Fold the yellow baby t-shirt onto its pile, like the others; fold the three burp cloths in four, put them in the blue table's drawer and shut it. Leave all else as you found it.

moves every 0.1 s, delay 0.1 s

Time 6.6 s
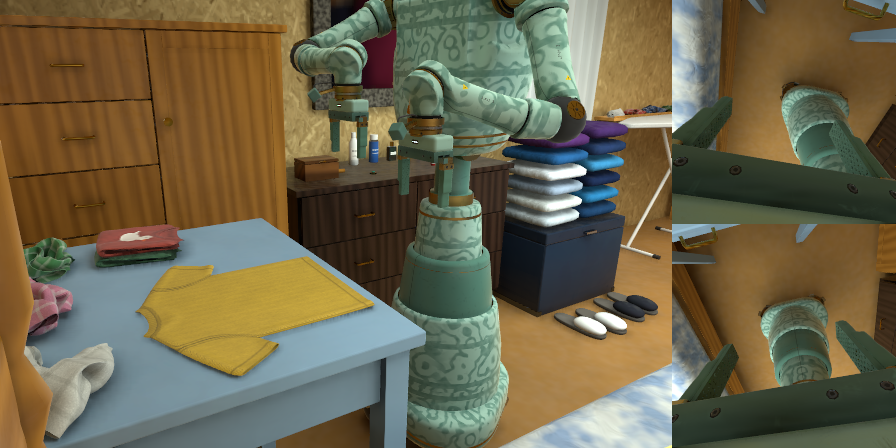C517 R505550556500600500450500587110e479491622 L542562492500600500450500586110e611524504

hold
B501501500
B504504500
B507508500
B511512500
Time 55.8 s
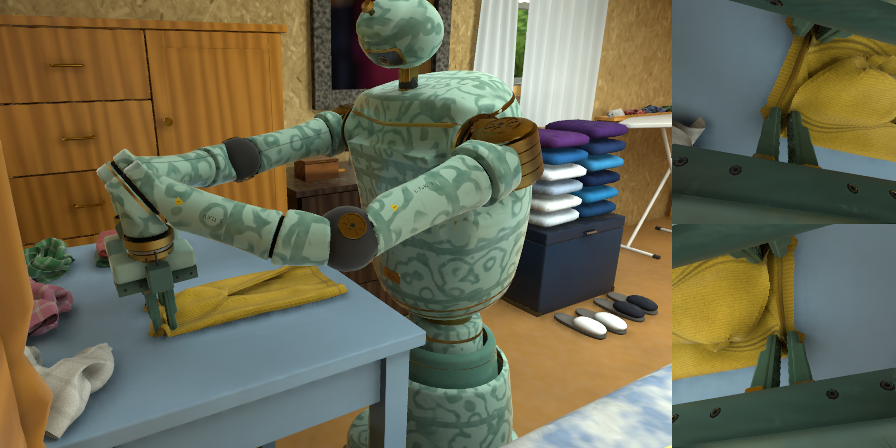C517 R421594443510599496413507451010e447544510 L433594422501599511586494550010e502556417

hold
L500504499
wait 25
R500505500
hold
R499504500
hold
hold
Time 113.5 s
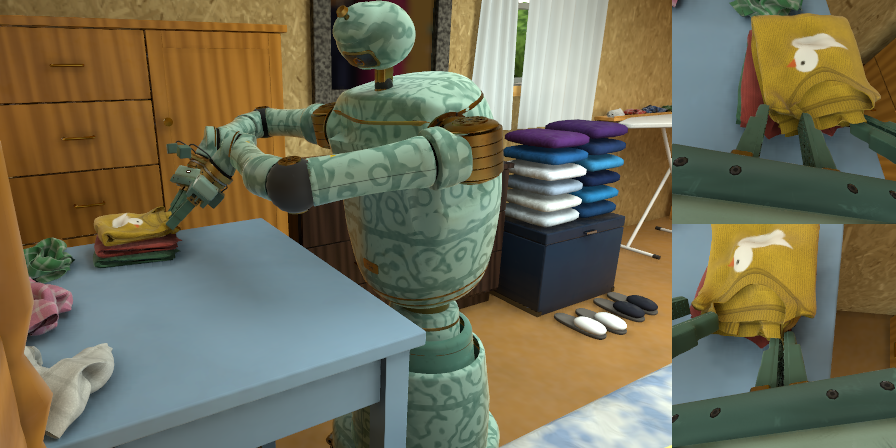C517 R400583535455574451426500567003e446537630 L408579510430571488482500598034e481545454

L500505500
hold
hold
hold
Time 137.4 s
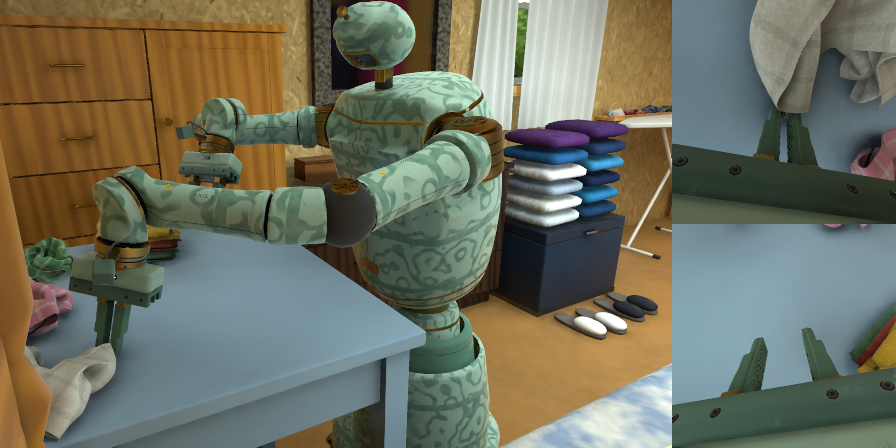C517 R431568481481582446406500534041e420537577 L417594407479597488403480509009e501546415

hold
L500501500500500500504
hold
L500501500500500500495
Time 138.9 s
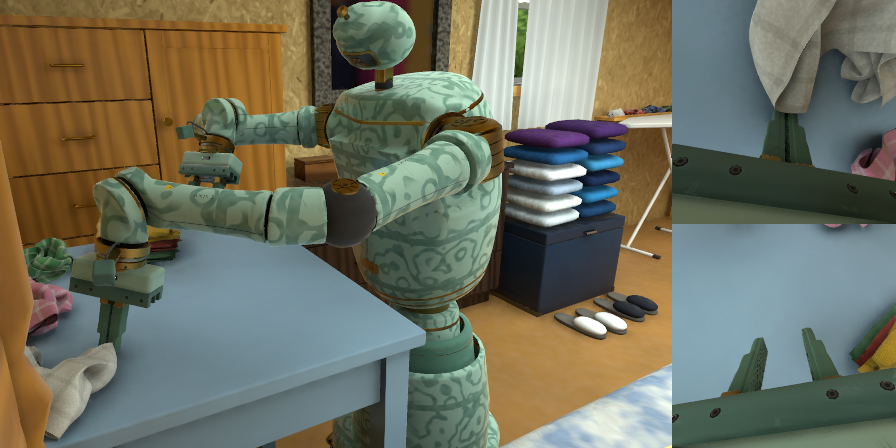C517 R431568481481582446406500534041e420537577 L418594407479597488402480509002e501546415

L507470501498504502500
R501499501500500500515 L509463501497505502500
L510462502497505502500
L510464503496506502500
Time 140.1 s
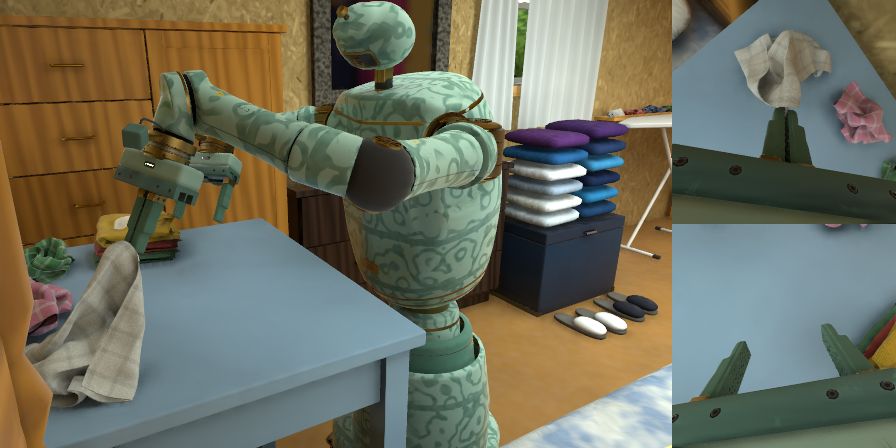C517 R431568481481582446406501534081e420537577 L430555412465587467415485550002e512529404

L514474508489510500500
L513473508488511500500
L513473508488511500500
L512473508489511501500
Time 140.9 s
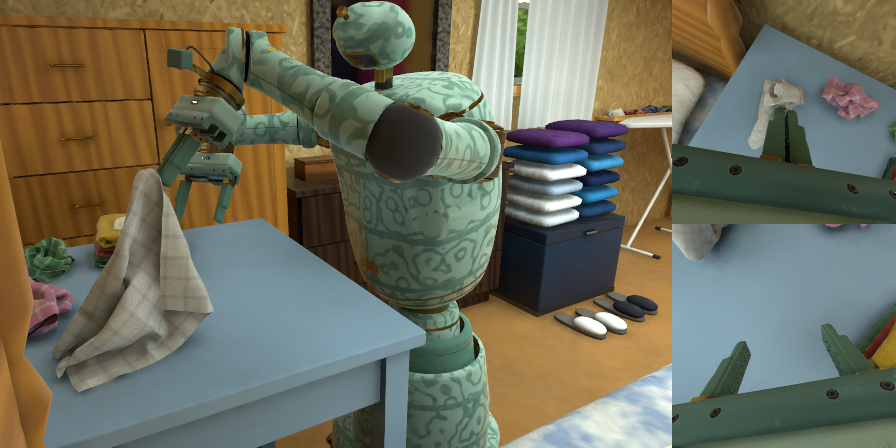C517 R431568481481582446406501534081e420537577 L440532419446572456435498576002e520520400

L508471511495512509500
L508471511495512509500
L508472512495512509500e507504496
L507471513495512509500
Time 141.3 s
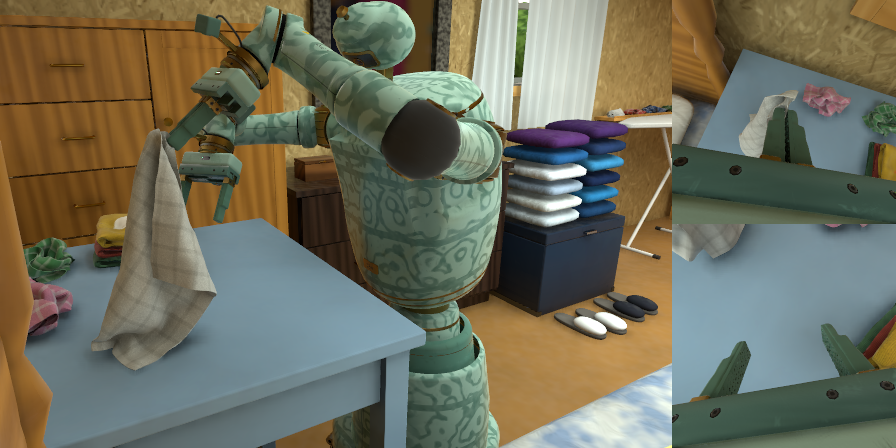C517 R431568481481582446406501534081e420537577 L443522423433563461448497585002e524519398

L507471514495512509500
L507471513495512509500
L506473513495512509500
L505476512496511508500
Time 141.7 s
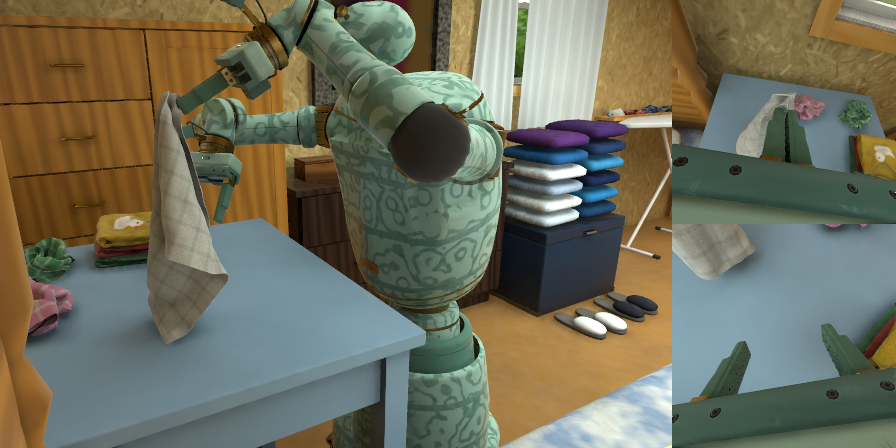C517 R431568481481582446406501534081e420537577 L446509429418549471466499594002e527521397

L504481510497508506500
L504486507498506504500
L502492504
L501497501500501501500
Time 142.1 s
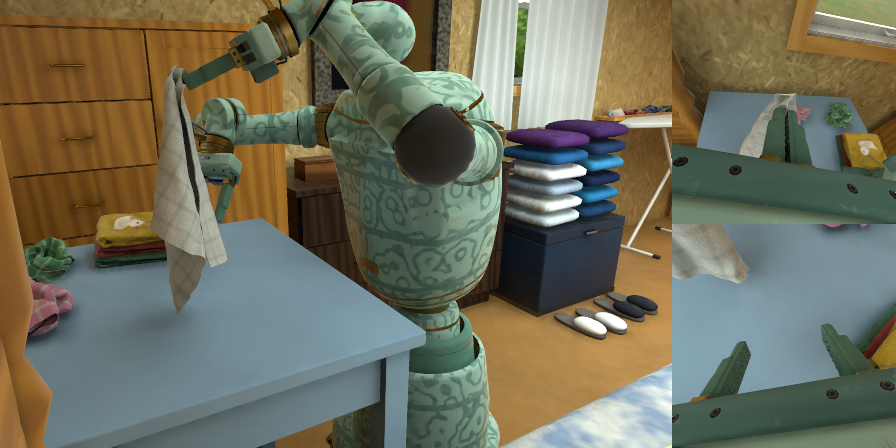C517 R431568481481582446406501534081e420537577 L447503432413543477474500597002e528521396

hold
hold
hold
hold
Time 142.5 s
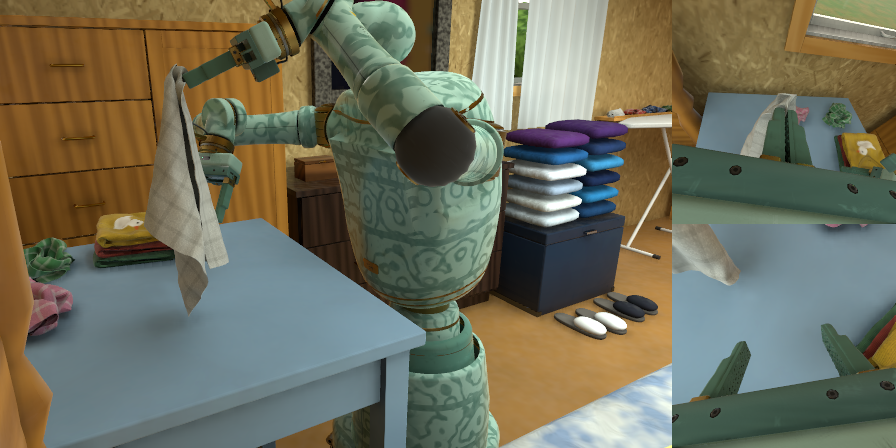C517 R431568481481582446406501534081e420537577 L447503432413543477474499597002e528521396

hold
hold
hold
hold
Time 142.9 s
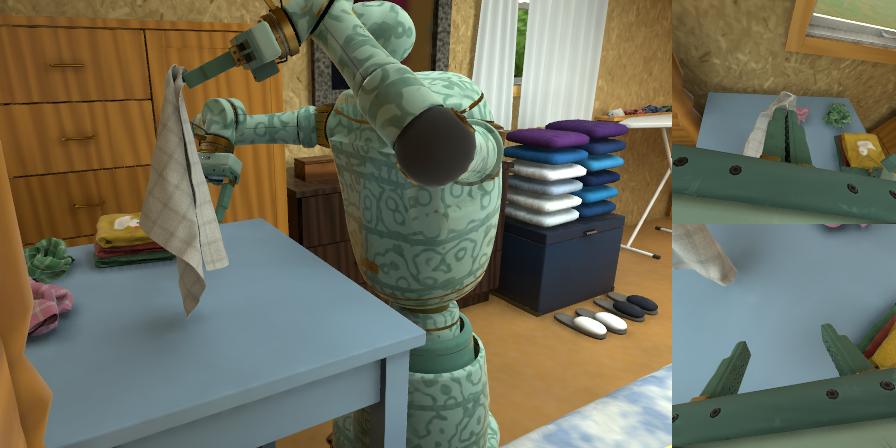C517 R431568481481582446406501534081e420537577 L447503432413543477474499597002e528521396

hold
hold
hold
hold
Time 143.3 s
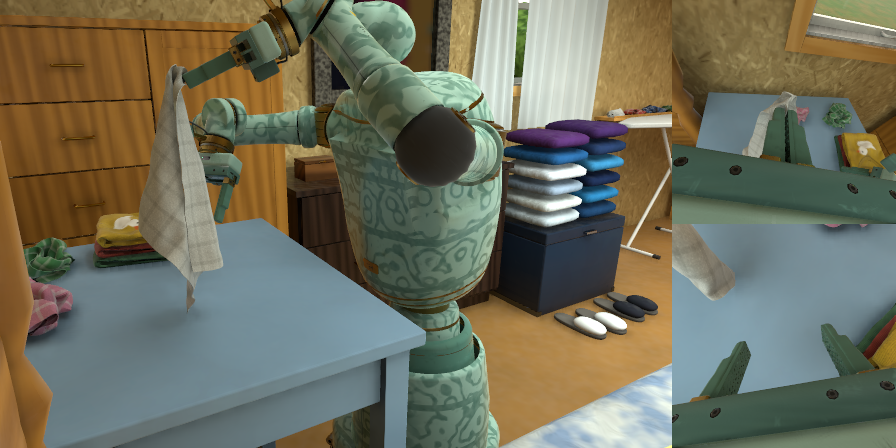C517 R431568481481582446406501534081e420537577 L447503432413543477474499597002e528521396

hold
hold
hold
hold
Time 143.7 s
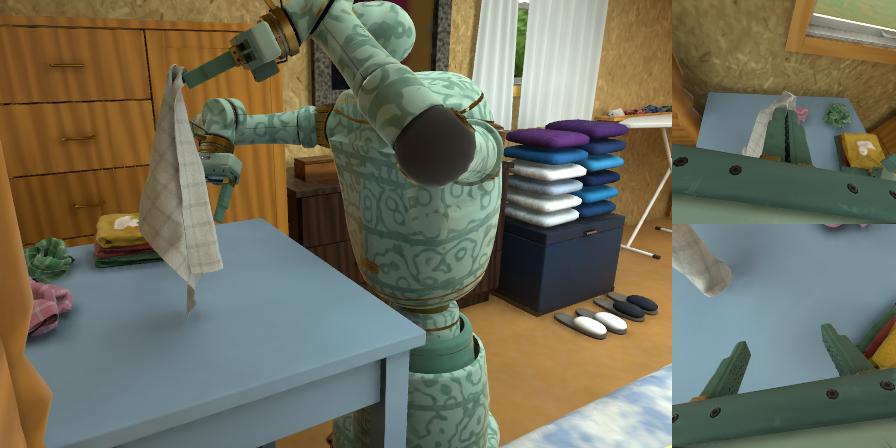C517 R431568481481582446406501534081e420537577 L447503432413543477474499597002e528521396

hold
hold
hold
hold
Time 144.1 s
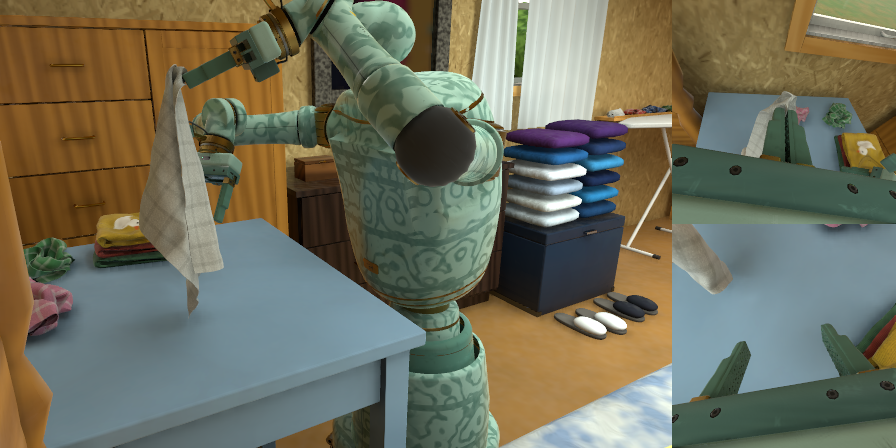C517 R431568481481582446406501534081e420537577 L447503432413543477474499597002e528521396

hold
hold
hold
hold
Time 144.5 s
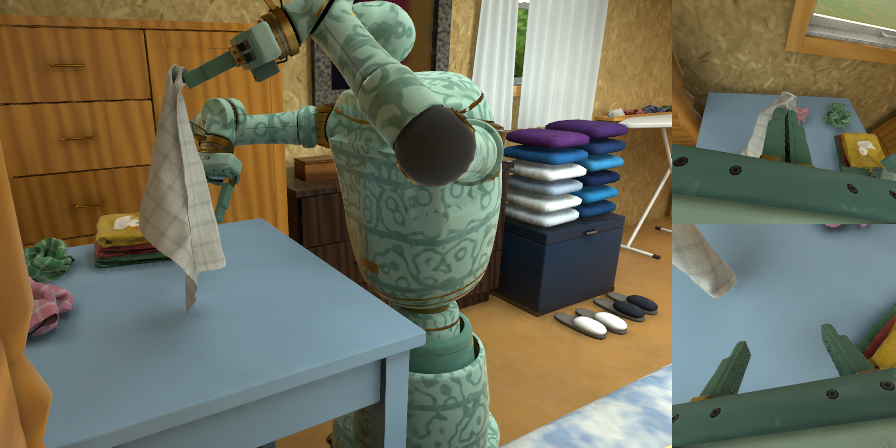C517 R431568481481582446406501534081e420537577 L447503432413543477474499597002e528521396

hold
hold
hold
hold
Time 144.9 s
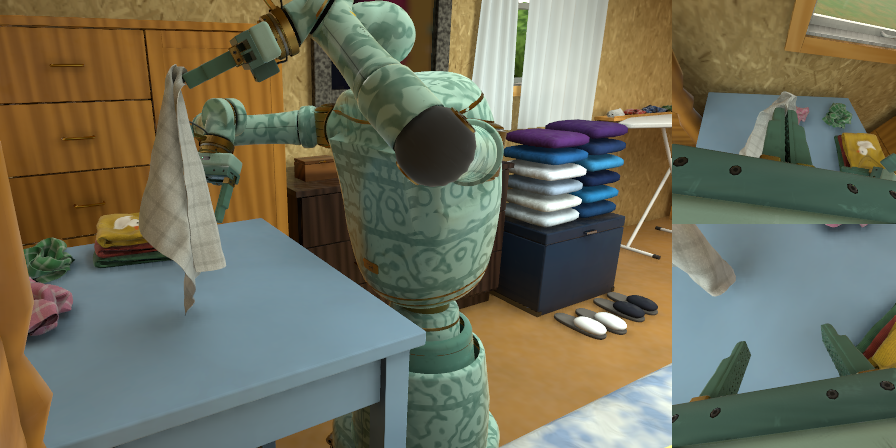C517 R431568481481582446406501534081e420537577 L447503432413543477474499597002e528521396

hold
hold
hold
hold
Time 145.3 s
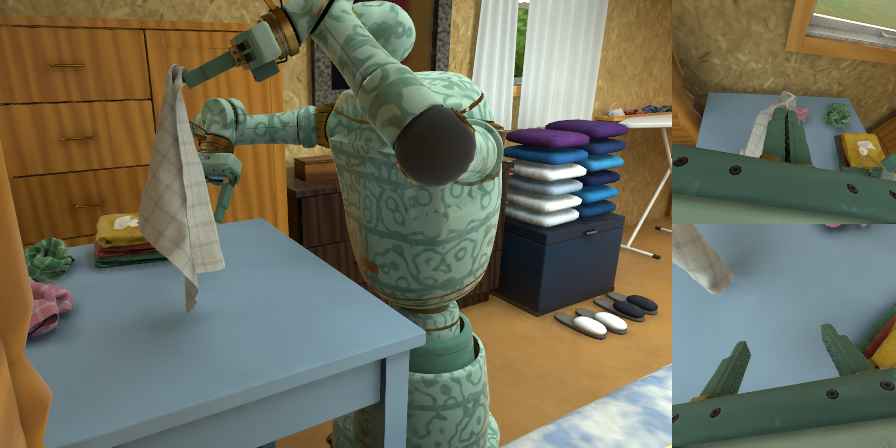C517 R431568481481582446406501534081e420537577 L447503432413543477474499597002e528521396

hold
hold
hold
hold
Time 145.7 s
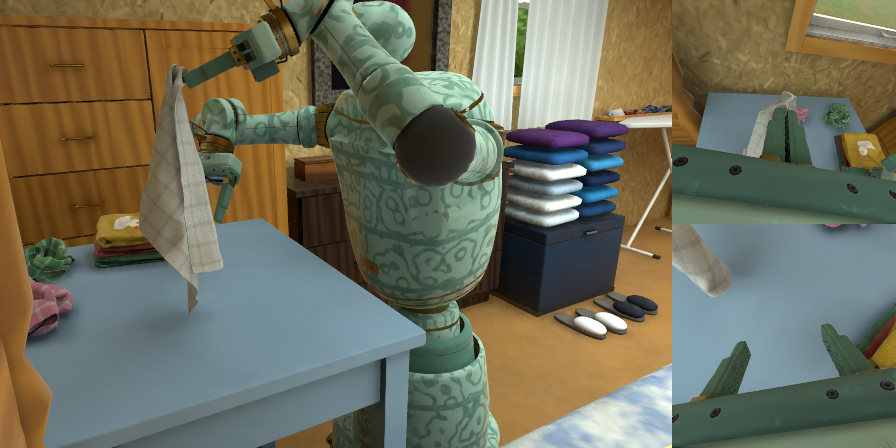C517 R431568481481582446406501534081e420537577 L447503432413543477474499597002e528521396

hold
hold
hold
hold
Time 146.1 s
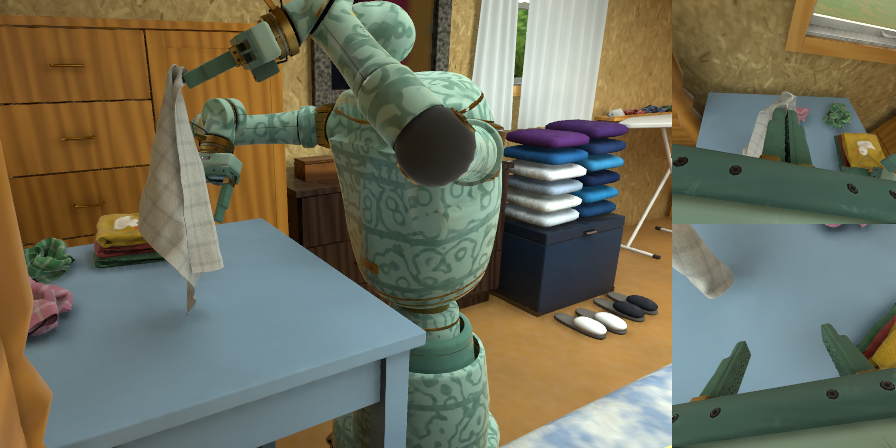C517 R431568481481582446406501534081e420537577 L447503432413543477474499597002e528521396

hold
hold
hold
hold
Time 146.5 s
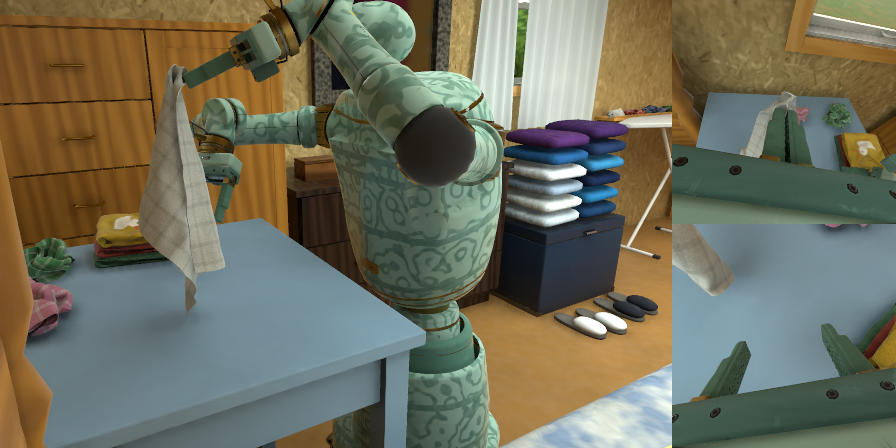C517 R431568481481582446406501534081e420537577 L447503432413543477474499597002e528521396

hold
hold
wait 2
R500499497499497501500
R500499494497494501497
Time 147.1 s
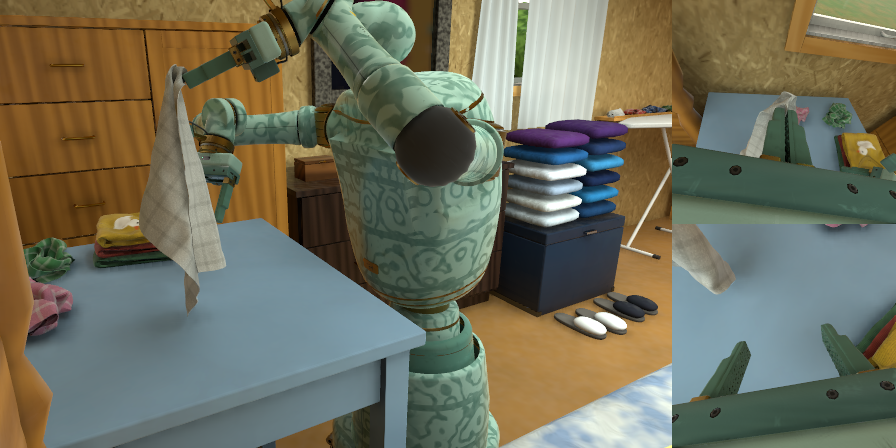C517 R431568481481582446406501534081e420537577 L447503432413543477474499597002e528521396

R500499489496490500500
R500498487495487500497
R500498485495486501500
R500498485494486501500
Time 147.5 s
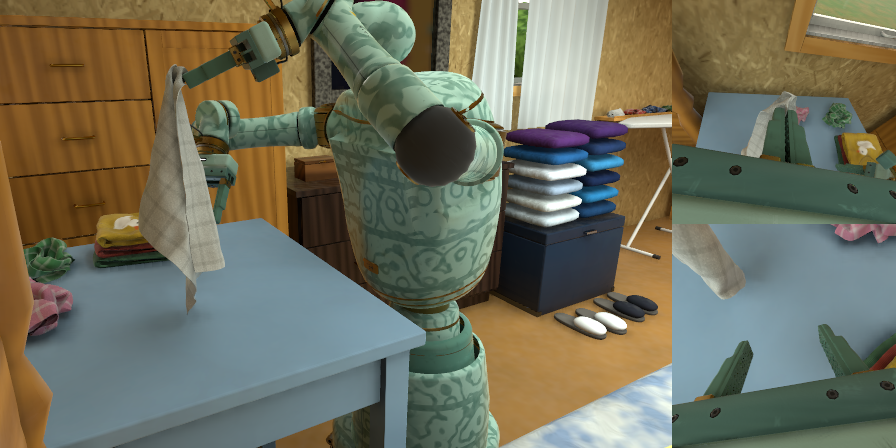C517 R431567476489579439402501519075e420542577 L447503432413543477474499597002e528521396

R500498486494486501500
R500498487494486501496
R500498487495487501500
R501499488496488500500
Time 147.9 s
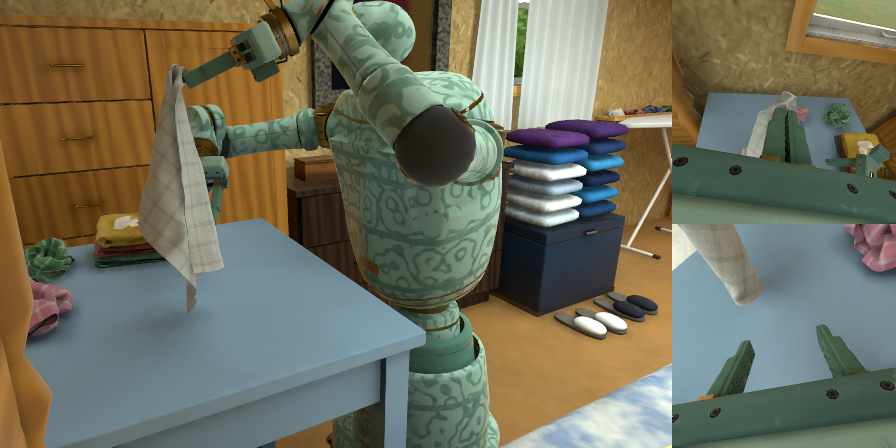C517 R430567470501574432400500499071e421547575 L447503432413543477474499597002e528521396

R501499491496491500500
R501498494497493500500
R500499497
R500499499
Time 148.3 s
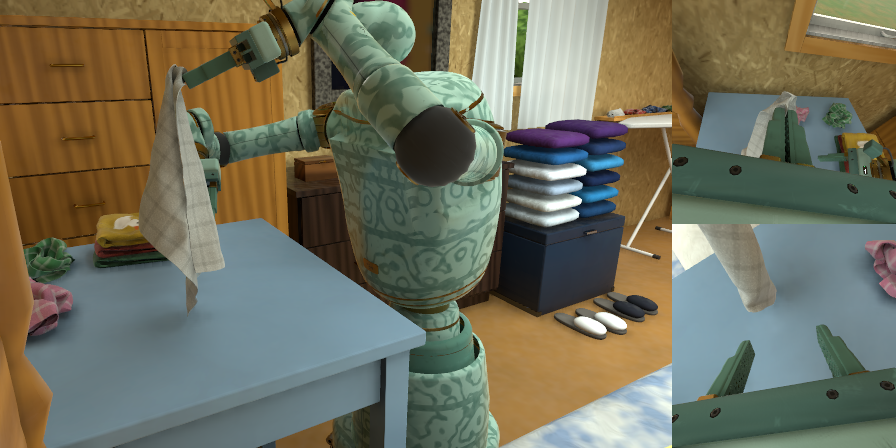C517 R430566466510571430401500486071e421549573 L447503432413543477474499597002e528521396

hold
hold
hold
hold
R504500496499503500497 L501494501499500501500
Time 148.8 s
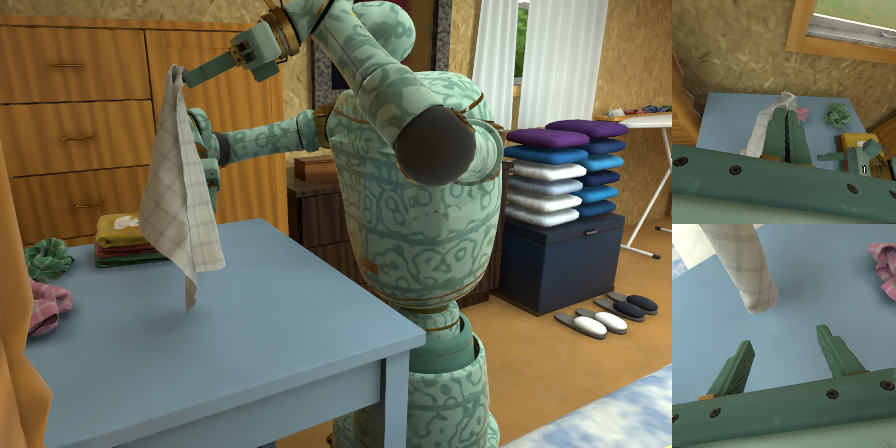C517 R430566466510571430401500486071e421549573 L447503432413543477474499597002e528521396

R508500491498506500491 L501488501
R511499485498509501500 L501481501499500501500
R513499481497511501485 L501478501499500502500
R513499479496513500500 L501477501499500503500
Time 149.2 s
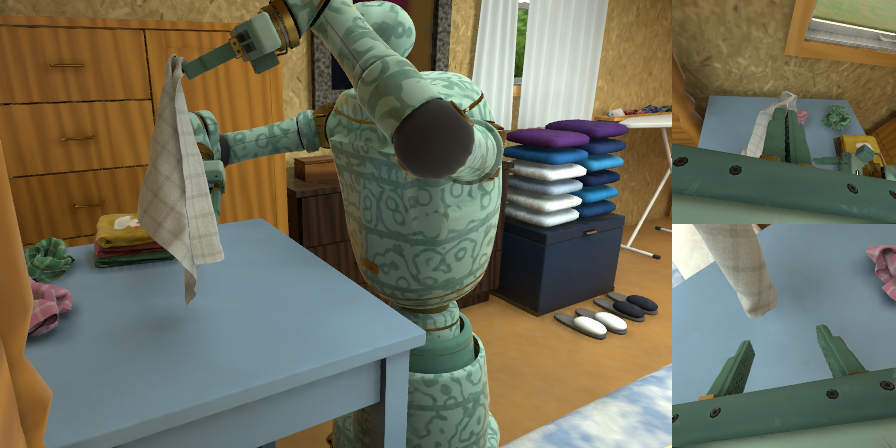C517 R433566461503569428400499495055e421549568 L447497432412541476474500597002e527517397

R513500478496513500494 L501478502
R511500479496513500500 L501480501499500502500
R510500478496513500500 L501481500499500503500e495495504
R509501478496512501500 L501483500499500503500
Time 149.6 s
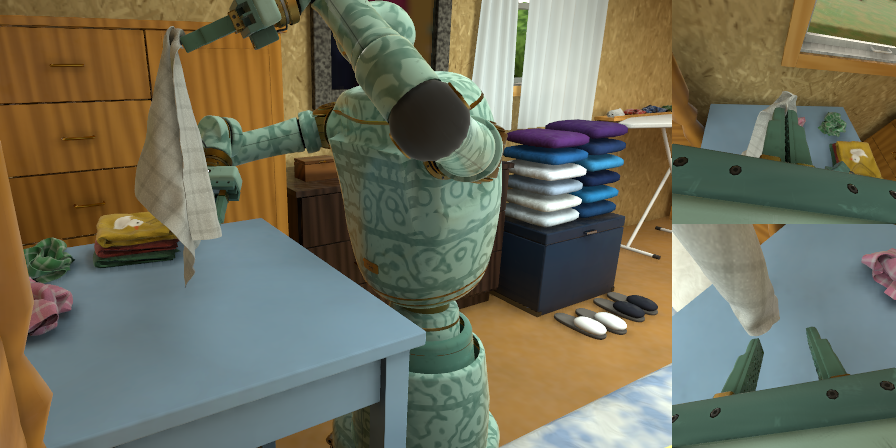C517 R438567452489565425401500514050e423550558 L447489432411538476474501596002e525513399

R506502477496511501496 L500485501500500503500
R503503478496510501500 L500487501
R501503479496508501500 L501490501499501502500
R500503484497506501500 L501492501
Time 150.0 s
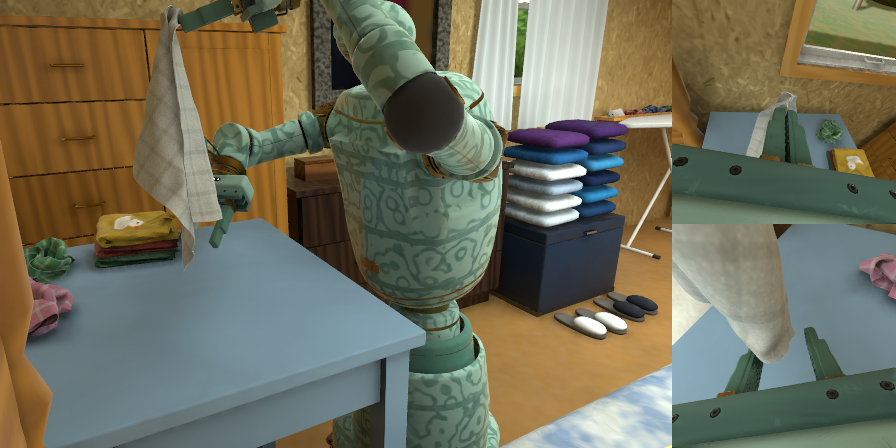C517 R440568444478561424404500527046e426552550 L447484432410536475474500596002e524512400

R500503488498505501500 L501495500
R500501494 L500497501500500501500
hold
L501499501
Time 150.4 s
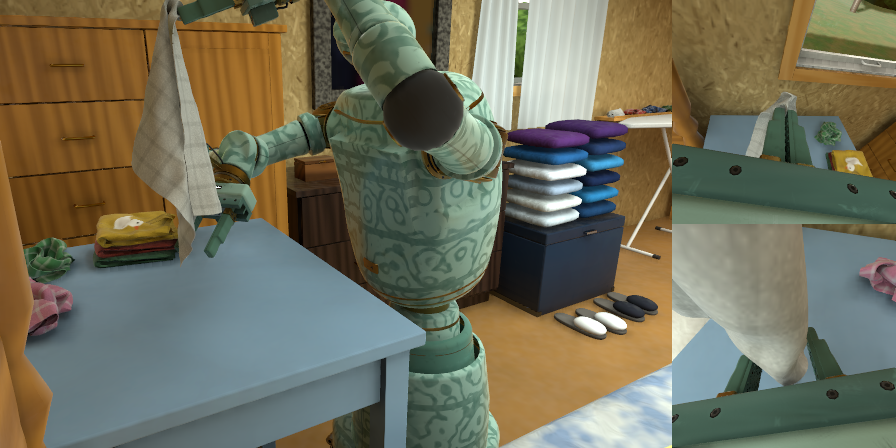C517 R440569438472559424406500534046e428554544 L447482432409534476474500597002e524511400

hold
hold
hold
hold
hold
